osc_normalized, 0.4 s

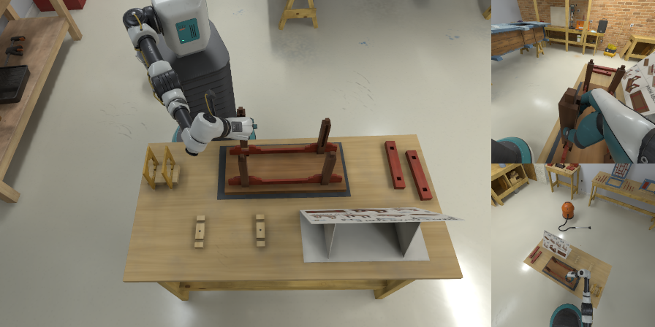R 586 48 214, -51 19 -84, 34 94 1, 22, tips 16 27 124, 23 64 125, 6 64 125, -9 41 58, -21 38 54. Base. Camera 1292 -149 1156, -50 14 -85, 36 93 -6

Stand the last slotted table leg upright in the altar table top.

[-0.005, 0.001, -0.063, 0.000, 0.000, 0.000, 0.85, 0.000, 0.000, 0.000, 0.000, 0.000, 0.000, 0.000, 0.000, 0.000, 0.000, 0.000, 0.000, 0.000, 0.000, 0.000, 0.000, 0.000, 0.000]
